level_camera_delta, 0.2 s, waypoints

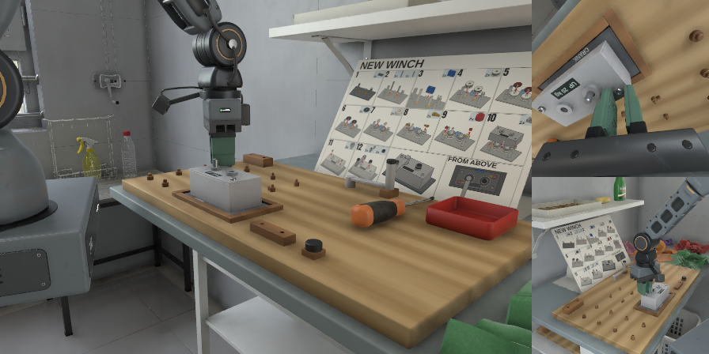R -77 133 691, 0 100 0, -24 0 97, 14. Camera 219, 0 24 97, 100 0 0

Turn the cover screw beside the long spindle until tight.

R497500505500444500500
